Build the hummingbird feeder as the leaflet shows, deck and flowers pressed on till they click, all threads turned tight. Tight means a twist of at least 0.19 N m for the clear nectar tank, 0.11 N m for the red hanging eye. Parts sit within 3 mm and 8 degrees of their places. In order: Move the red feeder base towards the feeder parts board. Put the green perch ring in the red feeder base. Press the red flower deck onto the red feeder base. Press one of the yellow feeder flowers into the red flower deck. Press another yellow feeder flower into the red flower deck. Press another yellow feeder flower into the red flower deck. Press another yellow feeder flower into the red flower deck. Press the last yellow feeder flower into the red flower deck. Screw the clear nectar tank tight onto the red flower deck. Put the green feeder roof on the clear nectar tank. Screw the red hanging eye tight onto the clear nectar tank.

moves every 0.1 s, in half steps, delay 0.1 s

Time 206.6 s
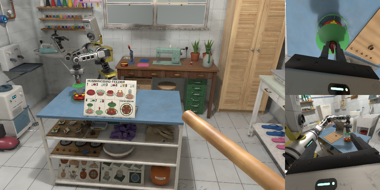C525 R287612852572507431431494428110e273674906 L358683709500600501600500501020e418624748

L501506498499602502500
L501506498499584502500e505510498
L500506500500562500500
L500502500500534500500
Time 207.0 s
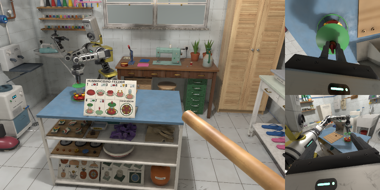C525 R287612852572507430431494428110e273673906 L358683709500600500578501438020e418625748

L501500498500512500517
hold
L500500500
hold
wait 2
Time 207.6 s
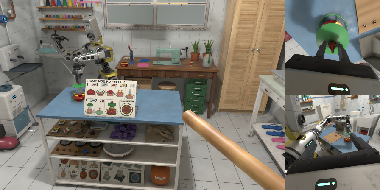C525 R287612852572507431431494428110e273673906 L358683709500600500572501431037e418625748

L500500500500458500500
L500500500500416500500
L500498500500402500500e500500500
L500500500500400500500
